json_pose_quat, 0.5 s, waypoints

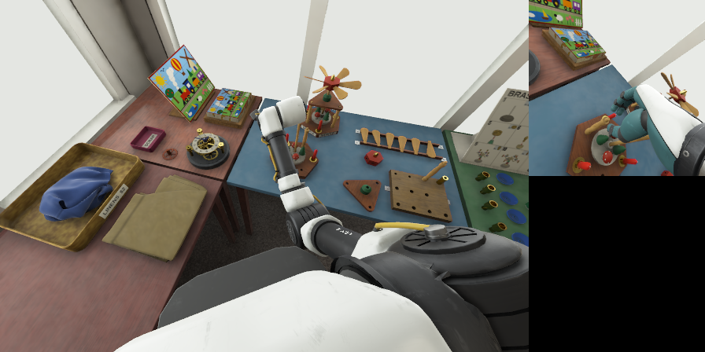R 588 -269 178, 9 -4 -100, 95 -29 10, 25, tips 15 27 125, 24 67 125, 6 67 125, -10 41 66, -21 39 59. Base. Camera 59 -26 732, 52 -18 -83, -32 -95 0
{"arm": {"position": [0.588, -0.269, 0.178], "rotation": [0.043, 0.804, 0.593, 0.023], "gripper": 0.025, "thumb": [0.015, 0.027, 0.125], "index": [0.024, 0.067, 0.125], "middle": [0.006, 0.067, 0.125], "ring": [-0.010, 0.041, 0.066], "little": [-0.021, 0.039, 0.059]}, "base": [0.000, 0.000, 0.000]}

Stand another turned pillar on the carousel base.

{"arm": {"position": [0.594, -0.271, 0.183], "rotation": [0.034, 0.804, 0.593, 0.027], "gripper": 0.024, "ring": [-0.010, 0.041, 0.065]}}
